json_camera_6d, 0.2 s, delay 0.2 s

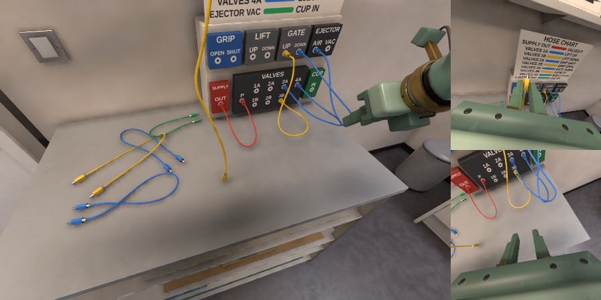R 275 -62 390, -5 16 99, 100 -7 6, 28. L -3 -336 170, 0 -48 88, 100 -1 0, 13. Base. Head 0 46. Camera 1287, 0 -69 -72
{"right": {"position": [0.275, -0.062, 0.390], "rotation": [-0.079, -0.985, 0.155, 0.995, -0.070, 0.065], "gripper": 0.028}, "left": {"position": [-0.003, -0.336, 0.170], "rotation": [-0.005, -0.879, -0.477, 1.000, -0.006, 0.002], "gripper": 0.013}, "base": [0.000, 0.000, 0.000], "head": [0.000, 0.803]}

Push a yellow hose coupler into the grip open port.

{"right": {"position": [0.278, -0.062, 0.391], "rotation": [-0.078, -0.985, 0.155, 0.995, -0.068, 0.067], "gripper": 0.028}, "left": {"position": [0.000, -0.336, 0.171], "rotation": [-0.003, -0.879, -0.477, 1.000, -0.005, 0.005], "gripper": 0.000}, "base": [0.010, -0.056, 0.111], "head": [0.000, 0.801]}
